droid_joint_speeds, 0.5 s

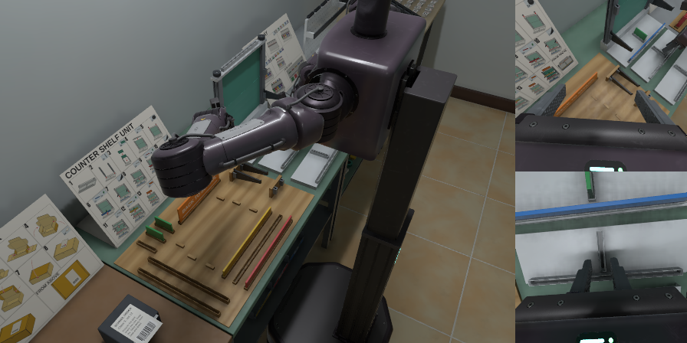R joints 69 65 -123 101 -30 -22 118, 371 -334 68, 18 0 -98, -1 -100 0, 29. L joints 93 65 -119 132 -26 -20 88, 421 89 305, 41 -51 -76, -78 -63 0, 110. Torso joints 888. Base. Camera -177 904 1137, 36 -63 -69, -87 -50 0

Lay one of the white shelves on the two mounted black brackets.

[-0.18, -0.20, 0.02, -0.29, 0.15, 0.07, -0.01, 0.74, 0.00, 0.00, 0.00, 0.00, 0.00, 0.00, 0.00, 0.00, 0.000, 0.000, 0.000, 0.000]
